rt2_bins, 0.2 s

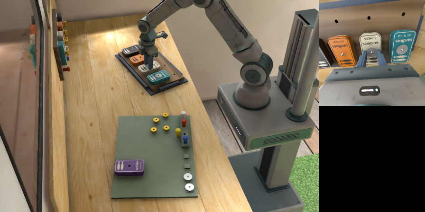R 453 -359 61, 0 0 -100, -29 96 0, 29. Base. Camera 767 1180 1174, -17 -73 -66, -97 24 -1

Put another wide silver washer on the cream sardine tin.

0 128 128 127 128 128 128 153 128 128 128
